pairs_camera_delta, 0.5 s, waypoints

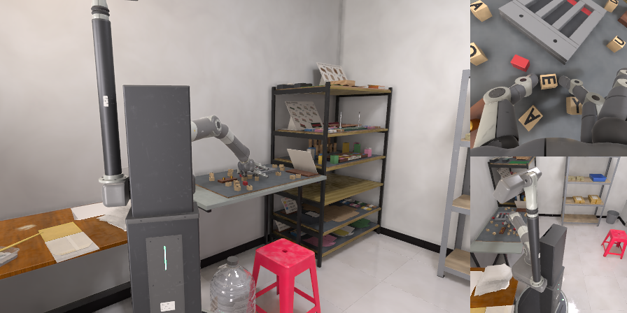R 101 127 1962, 22 56 80, 97 -8 -21, 40, tips 0 -33 176, 30 123 158, 0 30 178, -30 124 158. Base. Camera 491, -1 -99 -17

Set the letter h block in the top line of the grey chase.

position x=-51 y=-39 z=-56 rotation rx=-4.6 ry=-17.5 rz=-2.5 grip=+1 thumb thumb_x=+0 thumb_y=+0 thumb_z=+1 index index_x=+0 index_y=+1 index_z=-1 middle middle_x=+0 middle_y=-1 middle_z=+1 ring ring_x=+0 ring_y=+0 ring_z=-1 | base forward=+0 left=+0 turn_left=+0.0
